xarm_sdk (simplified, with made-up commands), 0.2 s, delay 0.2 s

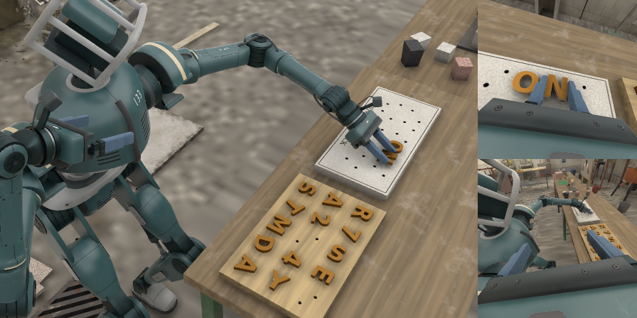R 279 -163 375, 2 93 -38, 99 3 13, 110. L 624 482 24, 83 4 -55, 5 -100 0, 39. Base. Camera 928 -624 1020, -43 58 -69, 80 60 1
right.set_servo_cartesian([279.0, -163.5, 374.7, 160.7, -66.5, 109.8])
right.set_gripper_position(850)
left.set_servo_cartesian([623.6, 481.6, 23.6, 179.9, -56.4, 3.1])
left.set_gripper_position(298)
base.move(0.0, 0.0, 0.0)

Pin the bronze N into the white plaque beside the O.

right.set_servo_cartesian([279.1, -163.4, 374.7, 160.7, -66.5, 109.8])
left.set_servo_cartesian([623.7, 481.2, 16.8, 179.9, -56.5, 3.1])
left.set_gripper_position(1)
